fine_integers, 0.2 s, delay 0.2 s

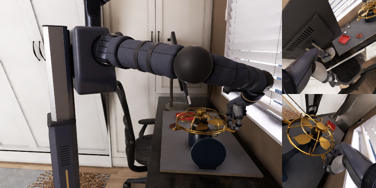R 528 -407 144, 0 1 -100, 34 94 1, 19, tips 15 23 125, 15 70 126, 6 43 74, -10 40 66, -21 39 59. L 410 321 325, 0 0 -100, -87 49 0, 56, tips 15 -11 125, 24 -82 125, 6 -82 125, -10 -40 66, -22 -39 59. Base. Camera -117 -932 454, 41 89 -23, 91 -42 -2
52790,-40710,14380,-5381,-30948,-90,1863,1462,2313,12474,1519,7039,12556,626,4312,7356,-952,4028,6610,-2147,3880,5943,41047,32121,32523,15779,-27119,-37,5629,1469,-1080,12475,2392,-8195,12550,603,-8223,12535,-970,-4016,6573,-2172,-3928,5925,0,0,0

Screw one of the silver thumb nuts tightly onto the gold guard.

52736,-40835,14421,-5391,-30941,-61,1271,1562,2913,12474,1519,6439,12556,666,4297,7328,-955,4035,6546,-2114,3909,5867,40987,32098,32547,15781,-27121,-28,5636,1480,-1043,12473,2395,-8185,12551,602,-8208,12532,-973,-4008,6574,-2143,-3924,5901,9,0,3
